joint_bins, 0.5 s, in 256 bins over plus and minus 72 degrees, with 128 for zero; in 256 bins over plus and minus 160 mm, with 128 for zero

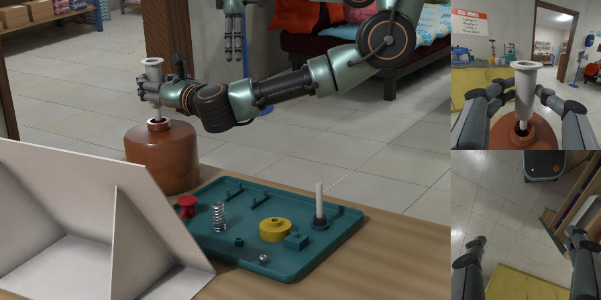R joints 15 -6 98 -7 -113 -91, 487 -203 199, 0 0 -100, 0 100 0, 126, tips 0 -75 146, 12 74 147, -12 74 147. L joints 10 14 66 114 -56 -17, 605 179 233, 66 -75 0, -75 -66 0, 27, tips 0 21 145, 12 -23 146, -12 -23 146. Torso joints 931. Base. Camera 238 1530 645, 16 -91 -38, -99 -14 -7

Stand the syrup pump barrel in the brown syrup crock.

128 128 128 128 128 128 255 128 128 128 128 128 128 128 128 128 130 127 122 130 126 123 25 128 128 128 128 128 128 128 128 128 128 128 128 128
